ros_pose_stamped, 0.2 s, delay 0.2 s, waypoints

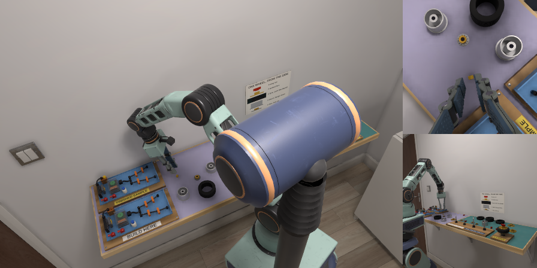R 532 29 68, -20 -17 -96, -66 75 0, 21. Base. Camera -187 396 1005, 57 -43 -70, -68 -72 -11
pose: {position: {x: 0.5324, y: 0.0294, z: 0.0680}, orientation: {x: 0.349, y: -0.927, z: 0.046, w: 0.127}}
gripper: {position: 0.0207}
base: {forward: 0.0000, left: 0.0000, turn_left: 0.000}

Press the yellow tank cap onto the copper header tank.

pose: {position: {x: 0.5322, y: 0.0301, z: 0.0582}, orientation: {x: 0.349, y: -0.927, z: 0.046, w: 0.127}}
base: {forward: 0.0002, left: 0.0003, turn_left: 0.000}
